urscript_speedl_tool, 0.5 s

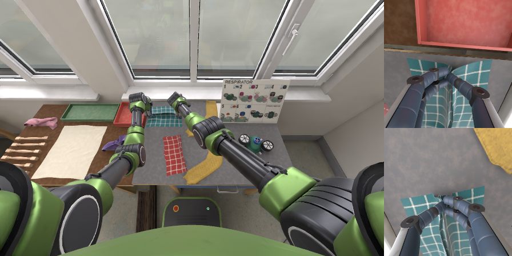R -90 788 615, 0 100 0, -1 0 -100, 0, tips 0 -12 144, 12 0 145, -12 -1 146. L -302 788 619, 0 100 0, 2 0 100, 0, tips 0 6 145, 12 -7 146, -12 -5 147. Base. Head 0 57. Camera 1582, 0 84 54, 100 0 0

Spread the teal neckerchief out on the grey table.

speedl(in_tool([0.002, 0.001, -0.095, 0.00, 0.00, 0.00]), a=5) # right
rq_move(254) # right
set_thumb([0.000, 0.000, 0.000]) # right
set_index([0.000, 0.000, 0.000]) # right
set_middle([0.000, 0.000, 0.000]) # right
speedl(in_tool([0.001, 0.000, -0.094, 0.00, 0.00, 0.00]), a=5) # left
rq_move(255) # left
set_thumb([0.000, 0.000, 0.000]) # left
set_index([0.000, 0.000, 0.000]) # left
set_middle([0.000, 0.000, 0.000]) # left
set_base([0.000, 0.000, 0.000])
set_head([0.00, 0.00])
